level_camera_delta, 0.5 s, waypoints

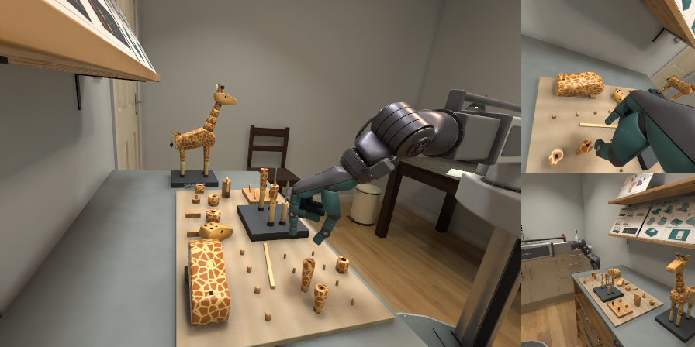R 104 230 426, -4 100 -8, -90 -1 43, 14, tips 15 25 122, 15 70 123, 7 36 86, -9 31 79, -18 32 70. Camera 354, 3 28 96, 100 -10 0

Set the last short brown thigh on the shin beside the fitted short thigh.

R528550442500496500499t500500500i500500501m500500499r500500500l500500501
